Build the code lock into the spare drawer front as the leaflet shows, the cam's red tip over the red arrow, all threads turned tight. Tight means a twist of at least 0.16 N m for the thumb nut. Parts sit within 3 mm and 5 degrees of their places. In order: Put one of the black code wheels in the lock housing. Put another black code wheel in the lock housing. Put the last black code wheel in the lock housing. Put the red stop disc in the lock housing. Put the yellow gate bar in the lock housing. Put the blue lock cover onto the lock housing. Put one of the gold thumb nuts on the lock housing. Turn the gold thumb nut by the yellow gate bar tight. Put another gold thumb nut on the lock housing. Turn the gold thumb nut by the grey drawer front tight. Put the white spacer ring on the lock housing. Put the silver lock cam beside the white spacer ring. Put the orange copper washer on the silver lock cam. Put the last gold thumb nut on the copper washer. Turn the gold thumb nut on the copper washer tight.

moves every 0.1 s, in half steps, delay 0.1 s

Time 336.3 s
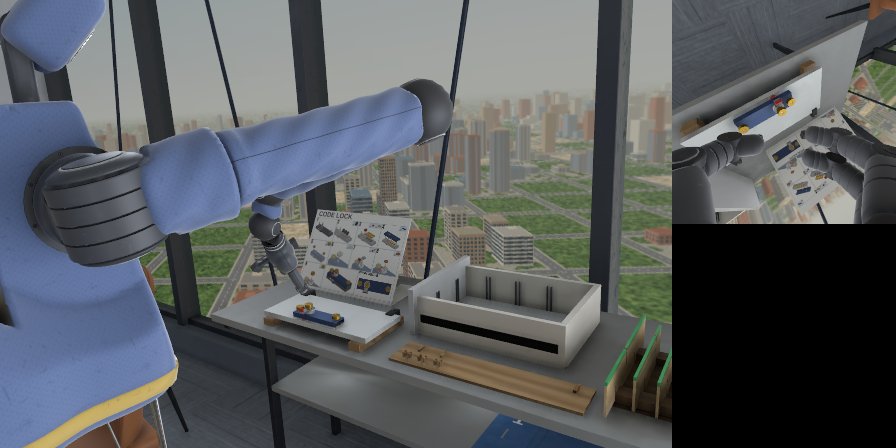C514 R461624605517575564454448572045t500466659i515533660m485533660e533513501

done
